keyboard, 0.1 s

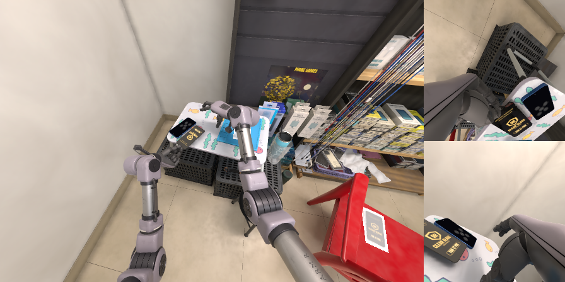R -8 507 531, -40 85 35, -64 -53 56, 96, tips 15 -12 123, 26 106 124, 5 106 125, -11 40 66, -27 38 59. L -162 580 393, 64 5 77, 3 -100 4, 0, tips 15 -43 123, 21 -52 125, 5 -52 124, -12 -43 56, -28 -40 51. Base. Head -3 53. Camera 1149, 0 80 60, 100 0 0

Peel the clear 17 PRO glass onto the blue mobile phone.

R> a1 thumb 0 8 2 index 0 -2 1 middle 0 -3 1 L> f1
